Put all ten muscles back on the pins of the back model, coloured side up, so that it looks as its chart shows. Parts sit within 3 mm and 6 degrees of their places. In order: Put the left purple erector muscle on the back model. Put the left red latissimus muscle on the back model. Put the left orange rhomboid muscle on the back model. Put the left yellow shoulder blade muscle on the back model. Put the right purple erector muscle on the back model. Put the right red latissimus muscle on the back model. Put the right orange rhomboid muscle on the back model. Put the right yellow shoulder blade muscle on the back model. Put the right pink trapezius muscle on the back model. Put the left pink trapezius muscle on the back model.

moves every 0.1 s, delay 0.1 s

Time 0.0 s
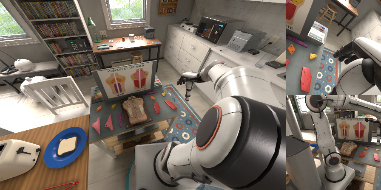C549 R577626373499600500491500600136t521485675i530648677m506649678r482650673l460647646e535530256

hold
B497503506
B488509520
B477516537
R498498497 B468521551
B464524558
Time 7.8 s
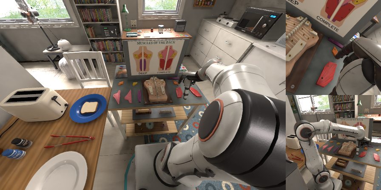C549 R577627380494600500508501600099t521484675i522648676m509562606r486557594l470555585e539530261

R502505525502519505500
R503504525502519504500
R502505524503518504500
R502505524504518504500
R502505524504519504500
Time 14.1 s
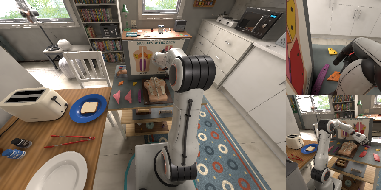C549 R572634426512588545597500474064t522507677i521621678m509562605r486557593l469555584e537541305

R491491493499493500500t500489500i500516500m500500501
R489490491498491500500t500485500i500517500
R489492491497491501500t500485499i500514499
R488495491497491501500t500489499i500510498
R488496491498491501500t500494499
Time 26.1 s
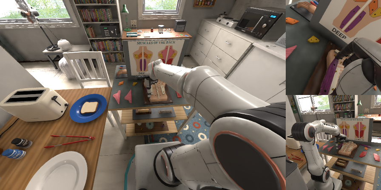C549 R515630383499600500494500600093t522490676i521646677m509563591r486560582l469559574e541530255

R526510502
R514510501
hold
hold
hold
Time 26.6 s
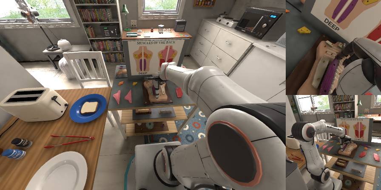C549 R527634384500600500492500600093t522490676i521646677m509563591r485560581l469559574e540530256

hold
hold
R500500499
hold
hold
R500499500
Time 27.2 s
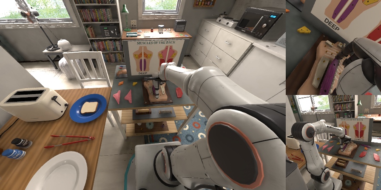C549 R527634384500600500492500600093t522490676i521646677m509563591r485560581l469559574e540530256

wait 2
R501501499500499500500
hold
R501502499
R501503499500500499500
R500505499
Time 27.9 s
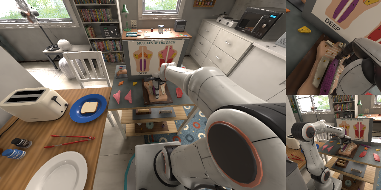C549 R527634384500600500491500600093t522490676i521646677m509563591r485560581l469559574e540530256

R500505499
R500504500
R500504500
hold
hold
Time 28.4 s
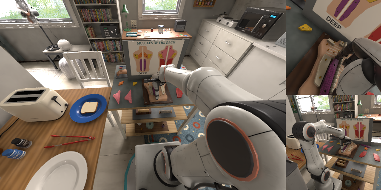C549 R527637384501600500491500600093t522490676i521645677m509563591r485560581l469559574e540530257

hold
Rt500505501i500495501
Rt500502501i500498501
Rt500499500i500501500
R501498499t500499500i500501500
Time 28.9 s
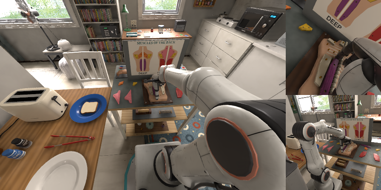C549 R527637384501600500491500600095t521489676i521647677m509563591r485560581l469559574e540530257

R501493500t500498500i500501500
R503487501t500498500
R516485502500499500500t500495499m500499504r500499502l500499502
R530486503t500505501i500497501m500499514r500497513l501496511
R542491504500499501500t500504501i500495501
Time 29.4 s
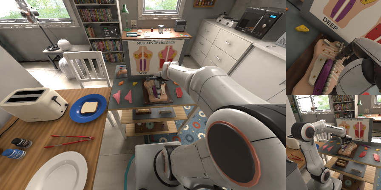C549 R532632384501600500490500600097t521485675i521645677m509562594r486559583l469558575e540530256

R547497504t500508501r500499508
R550501504500499500500t500502500i500499500
R550504504500498499500t500506501i500497501m500500499r500500498l500501498
R549505505t500501500i500498500m500500501r501500500l500501500
R549505504500499499500t500503501i500497501m499500500r501500500l501500500
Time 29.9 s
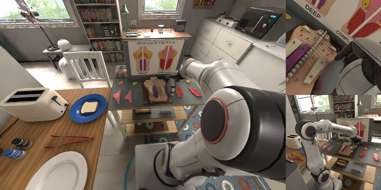C549 R560632387500600500487500599084t522495677i522638679m509562604r486557593l469556583e540530264

R549505504500499500500t500504501i500496501m500500496r500501497l501500497
R548506504500499500500t500499499i500501499m500500501r499500501l500500501
R549508504500499499500t500501500i500500499m500500501r499500500l500500501
R548508504500499499500t500502500i500498500m500500497r500500497l500501498
R548508504t500498500i500502500m500500501r500500501l501500501
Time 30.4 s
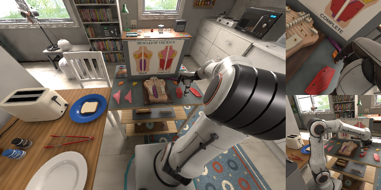C549 R584635390499600500485500599082t522496677i522637678m509562605r486557593l470556584e546531274

R548508504500499499500m500500502
R547510504l500500502
R545511504500499500500
R535513503
R524513502500500499500l501500500
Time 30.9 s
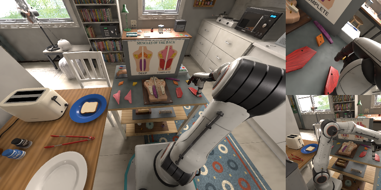C549 R610641392498600500483500598085t522494677i522639679m509562606r486557594l469556584e559536287

R511508500
R503501500
hold
hold
hold
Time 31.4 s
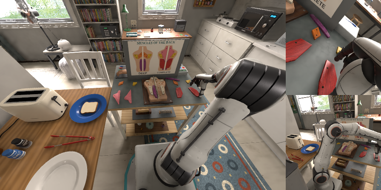C549 R615644393499600500483500598085t522494677i522639679m509562606r486557594l470556584e564538290

R499499499
hold
R499499499
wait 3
R499501499
R499504499
R499507499
